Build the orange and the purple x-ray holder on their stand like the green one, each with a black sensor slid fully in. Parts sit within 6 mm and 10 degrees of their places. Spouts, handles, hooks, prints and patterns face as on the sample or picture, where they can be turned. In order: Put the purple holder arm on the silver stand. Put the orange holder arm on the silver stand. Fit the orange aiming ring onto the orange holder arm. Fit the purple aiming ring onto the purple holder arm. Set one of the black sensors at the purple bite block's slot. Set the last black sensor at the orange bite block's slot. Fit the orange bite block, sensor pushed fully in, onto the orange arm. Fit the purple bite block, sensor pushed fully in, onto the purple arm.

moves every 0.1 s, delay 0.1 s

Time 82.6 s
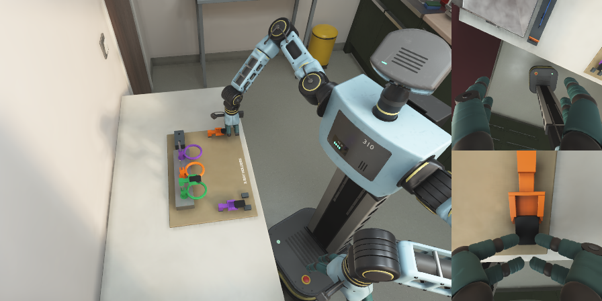C552 R510762486500600502486498599019t519483609i519518610m481511607r481489607e559656515 L567680295500600500448500585112t519566631i519434631m481434631r481566631e642639287

Rt500504498i500494496
R502500500
R503499500
R503498501501500497500i500493496
R503497501501500494500
Rm500499500r500501500
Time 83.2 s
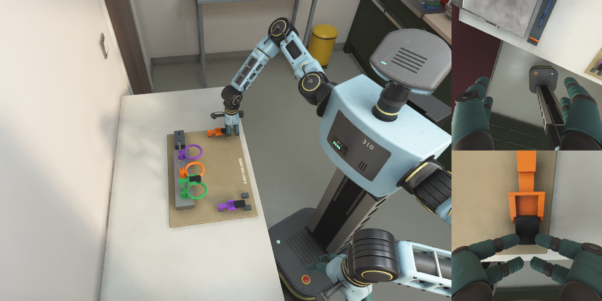C552 R510762486502600502485498599019t519483609i519518610m481512607r481488607e559656515 L567680295500600500448500585112t519566631i519434631m481434631r481566631e642639287

hold
hold
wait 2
R501500499500500501500
R500501499500500502500i500494496m500501500r500499500
hold
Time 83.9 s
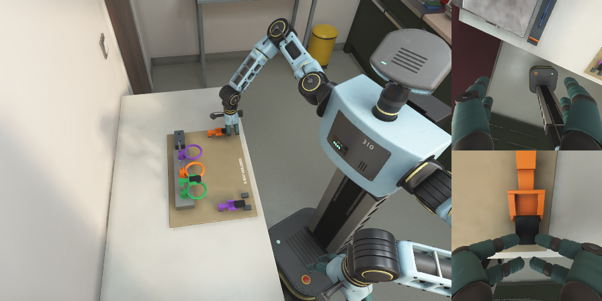C552 R511762487505600503485498599019t519483609i519518610m481511607r481489607e558656514 L567680295500600500448500585112t519566631i519434631m481434631r481566631e642639287

R498500500
hold
hold
Ri500493496
Rm500499500r500501500
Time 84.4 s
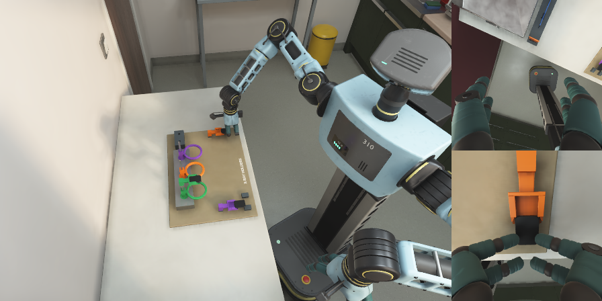C552 R510762486504600503485498599019t519483609i519518610m481512607r481488607e558656514 L567680295500600500448500585112t519566631i519434631m481434631r481566631e642639287

hold
hold
Rt500502499i500496498
Rt500499500i500499500m500501500r500499500
Rt500498500i500502500m500503500r500497500
Rt500495500i500505500m500505500r500495500
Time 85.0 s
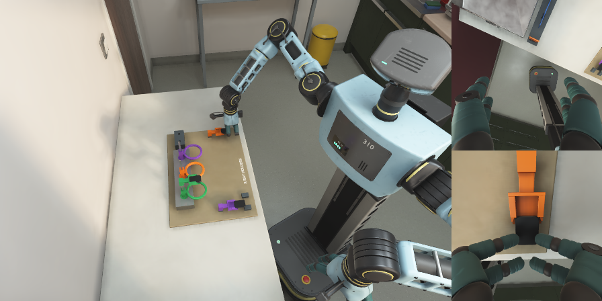C552 R510762486503600503485498599019t519483609i519518610m481512607r481488607e558656514 L567680295500600500448500585112t519566631i519434631m481434631r481566631e642639287

Rt500491502i500510502m500512502r500488502
Rt500491503i500509503m500513505r500486505
Rm500511505
Ri500503501
Rm500504502
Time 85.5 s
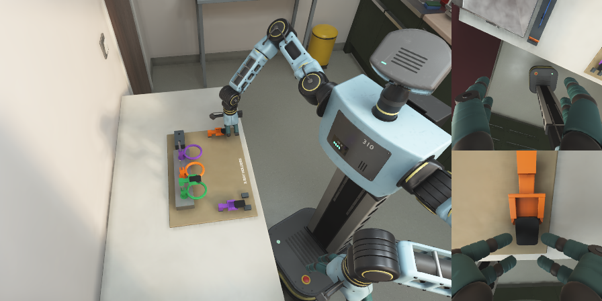C552 R510762486504600503485498599038t519473612i519527612m481524611r481475611e558656514 L567680295500600500448500585112t519566631i519434631m481434631r481566631e642639287

Rr500498501
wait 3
R501499500
R501498500
R501496500
R501495500
hold
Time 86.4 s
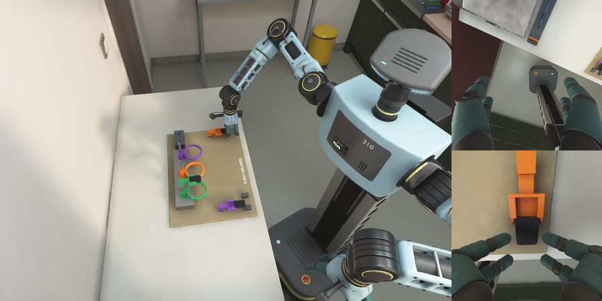C552 R510761486504600503485498599040t519472612i519528612m481528612r481472612e558656514 L567680295500600500448500585112t519566631i519434631m481434631r481566631e642639287

hold
hold
hold
R500489500500501500500
R499480499500505501500
R496478498499516501500
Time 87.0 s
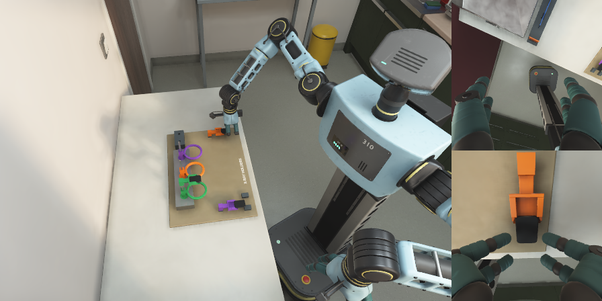C552 R510760486504600503486498599040t519472612i519528612m481528612r481472612e558656514 L567680295500600500448500585112t519566631i519434631m481434631r481566631e642639287

R493482496499528501500
R490488494498538501500
R488491494498544501500e498505500
R487494493499548502500e497506500
R487495493499550502500e496507500
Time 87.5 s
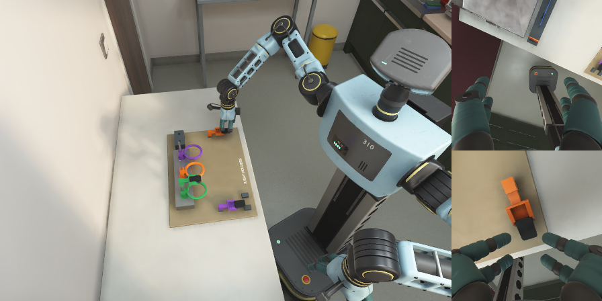C552 R507753485503600500524499597040t519472612i519528612m481528612r481472612e560654515 L567680295500600500448500585112t519566631i519434631m481434631r481566631e642639287

R486495492499552502500
R486496493499553502500
R486497493500552503500
R487499493500550503500
R489501493500542502500
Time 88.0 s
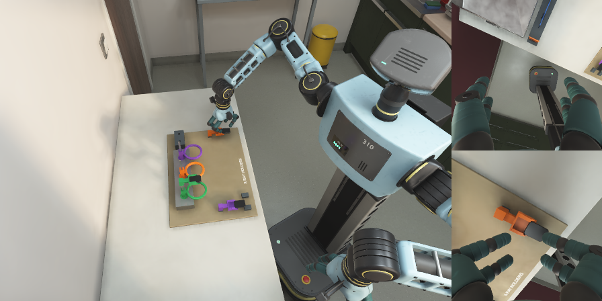C552 R500752482499600498583502555040t519472612i519528612m481528612r481472612e558657514 L567680295500600500448500585112t519566631i519434631m481434631r481566631e642639287

R492503495500533502500
R496503497500520501500
hold
hold
hold
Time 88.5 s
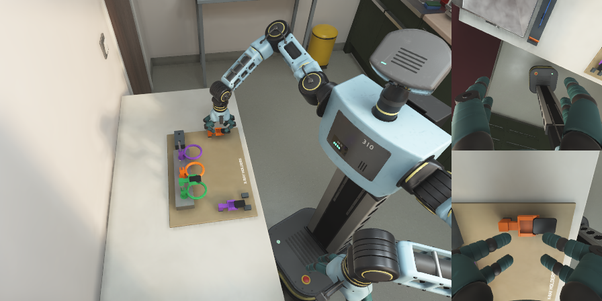C552 R497753480496600499599504515040t519472612i519528612m481528612r481472612e555658514 L567680295500600500448500585112t519566631i519434631m481434631r481566631e642639287

hold
hold
Rt500495506i500505506m500505506r500495506
Rt500483515i500517515m500517515r500483515
Rt500471518i500530518m500530518r500470518
Rt500471513i500529514m500529514r500471514
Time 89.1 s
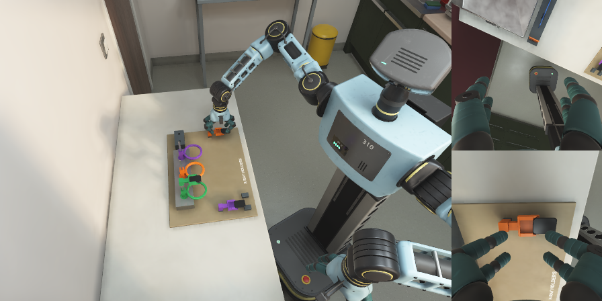C552 R497753480496600499599504515060t519461623i519537622m481537622r481463622e555658514 L567680295500600500448500585112t519566631i519434631m481434631r481566631e642639287

Rt500478505i500519507r500481507
Ri500513501m500513501r500487501
Rt500496499
hold
R501501500
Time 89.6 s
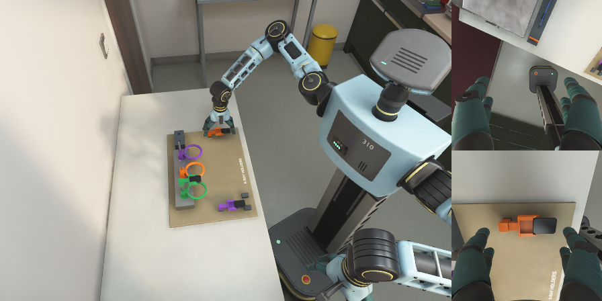C552 R497753480496600499599504515112t518434631i519565631m481565631r481435631e555658514 L567680295500600500448500585112t519566631i519434631m481434631r481566631e642639287

R501510500
R502520500
R502522500501500501500
R501517500
R501509500
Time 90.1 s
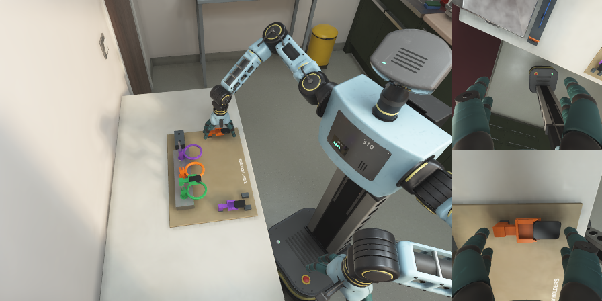C552 R497758480496600500599504515112t519434631i519566631m481566631r481434631e553659513 L567680295500600500448500585112t519566631i519434631m481434631r481566631e642639287

R501503500500500500500
hold
hold
hold
Rt500506500i500494500m500494500r500506500
R500499500t500508502i500493502m500493502r500507502
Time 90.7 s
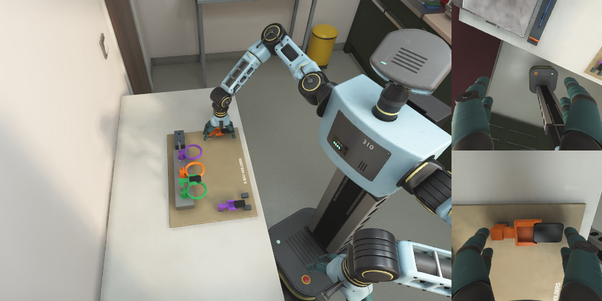C552 R497760480496600500599504515112t519434631i519566631m481566631r481434631e552660512 L567680295500600500448500585112t519566631i519434631m481434631r481566631e642639287

Rt500512503i500482504m500482504r500518504
R499499500t500504500i500496500m500493500r500504500
Rt500497499i500503499m500498498
R499500500i500503499m500504497r500497497
Rm500500498r500500498
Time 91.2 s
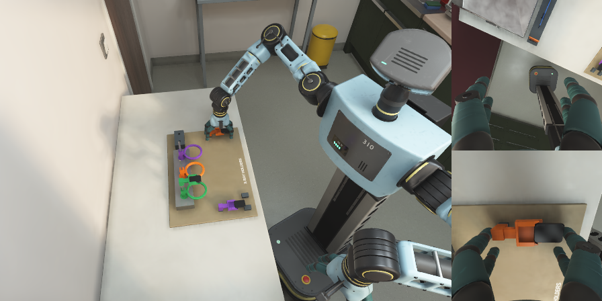C552 R496760480496600500599504514106t519441632i519563631m481555632r481443632e552660512 L567680295500600500448500585112t519566631i519434631m481434631r481566631e642639287

Rr500502499
Rt500507502i500488503m500490502r500510502
Rt500519503i500470505m500474502r500526503
Rt500529502i500454502m500459497r500541498
Rt500527501i500454500m500462495r500537496
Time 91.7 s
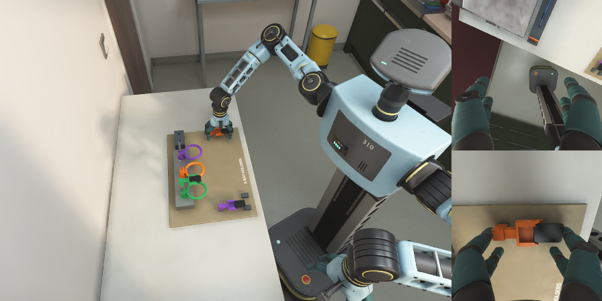C552 R496760480496600500599504514096t519445633i519557633m481541633r481458634e552660512 L567680295500600500448500585112t519566631i519434631m481434631r481566631e642639287

Rt500531497i500457492m500469489r500531489
R503499500t500497498i500513495m500533500r500468499
Rt500495497i500519494
Rt500494498i500521494
R502498500500500499500t500511499i500499498m500508499r500493499
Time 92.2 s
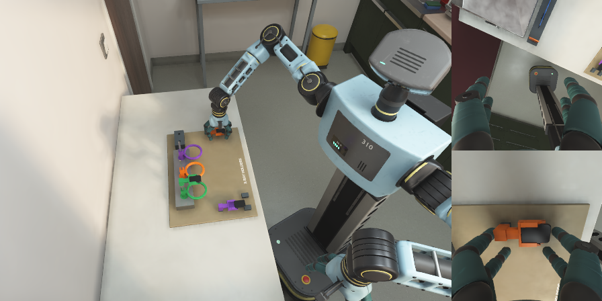C552 R496760480496600500599504515089t519446631i519551631m481542633r481457633e552661512 L567680295500600500448500585112t519566631i519434631m481434631r481566631e642639287

R499497499501500496500t500515500i500489501
R496497499501500495500t500517499
R497498499t500516499
R499498499500500499500t500515499
Rt500513500i500496500
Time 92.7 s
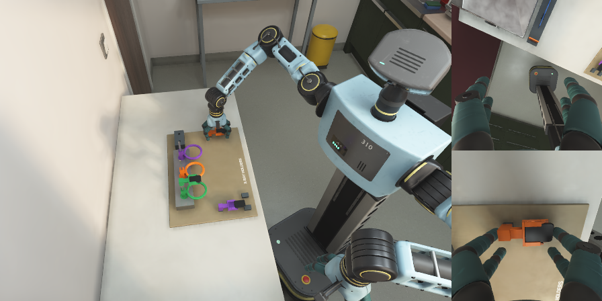C552 R494760480500600500599499515077t519454629i519547631m481544632r481457631e550662512 L566680295500600500448500585112t519566631i519434631m481434631r481566631e642639287

R502498500t500513501i500494500
R502498500t500513501i500492500
R502491500t500513501i500491500
R503481500i500490500
R502471496t500513500i500488500
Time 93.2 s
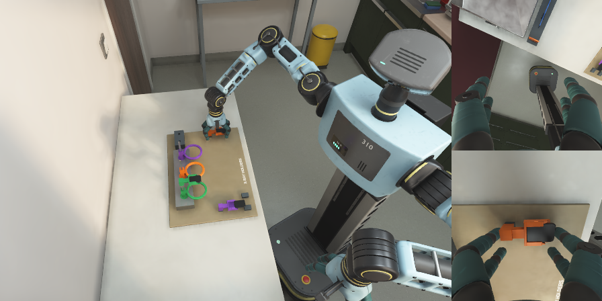C552 R493758479500600500599500515076t519456631i519549631m481543631r481457631e550662512 L566680295500600500448500585112t519566631i519434631m481434631r481566631e642639287

R499464490t500513500i500487500e507498503
R494462480i500485500
R489465469i500483501
R485469460i500481501
R482472454t500510500i500480500
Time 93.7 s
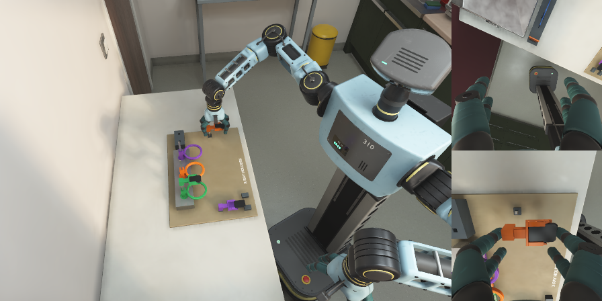C552 R492745472500600500599500515076t519459631i519550630m481543631r481457631e551661512 L567680295500600500448500585112t519566631i519434631m481434631r481566631e642639287

R480474450i500478500
R480476446500500499500t500510500i500477500
R479477443t500510500i500476500
R478478441i500475499
R477479440i500474499
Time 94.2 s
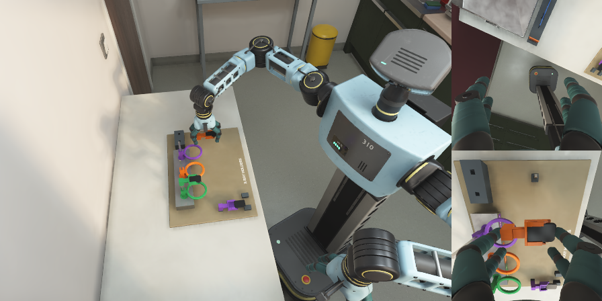C552 R483735451501600501599499515075t519457631i519548631m481543631r481457631e539669505 L567680295500600500448500585112t519566631i519434631m481434631r481566631e642639287

R477479439i500474498
R478480439500500500500i500473498
R479481440t500513499i500473497
R481485446499500500500i500472497e470505449
R485489456499500500500i500472497
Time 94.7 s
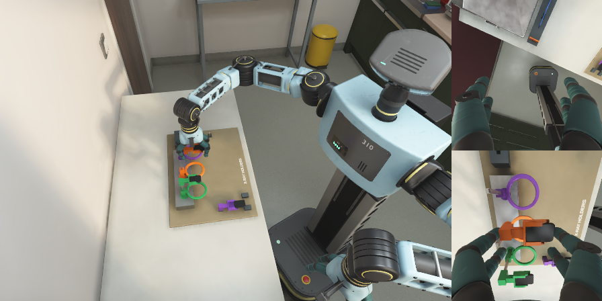C552 R473727426502600501599498515075t519455631i519546631m481543631r481457631e523676486 L567680295500600500448500585112t519566631i519434631m481434631r481566631e642639287

R490494470t500515499i500472497
R495497484i500471497
Rt500516499
Rt500517499i500470497
Ri500470496
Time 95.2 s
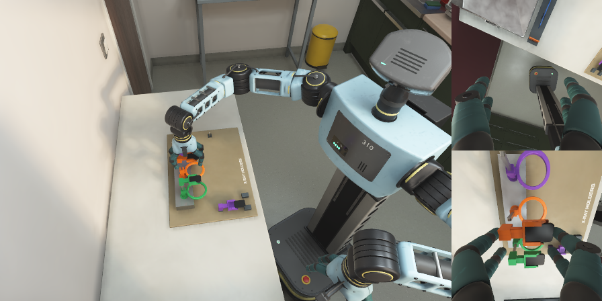C552 R470725416502600500599498515075t519454631i519545631m481543631r481457631e517677475 L567680295500600500448500585112t519566631i519434631m481434631r481566631e642639287

Rt500518499
R501500501t500519499i500469496
R500499507
R500499512499500500500t500520499i500468496
R500501512i500467495
R501503507t500521498
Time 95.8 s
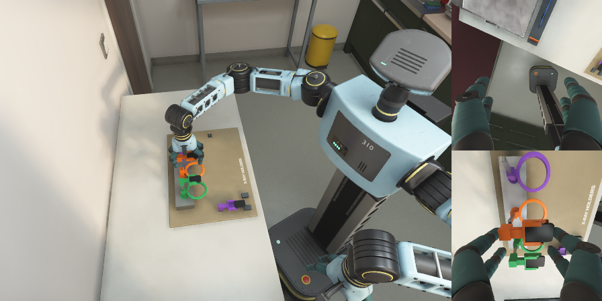C552 R469725418502600500599498515075t519455631i519545631m481543631r481457631e517677476 L567680295500600500448500585112t519566631i519434631m481434631r481566631e642639287

R501506503
R501509500t500522498i500466495
R501513500i500465495
R502515500t500523498
R502512501i500464494
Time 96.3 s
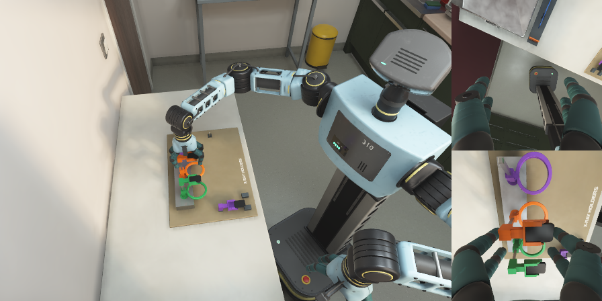C552 R469728419502600499599498515075t519455631i519546631m481543631r481457631e518677477 L567680295500600500448500585112t519566631i519434631m481434631r481566631e642639287

hold
Rt500524498i500463494
hold
Ri500462493
Rt500525498i500461493
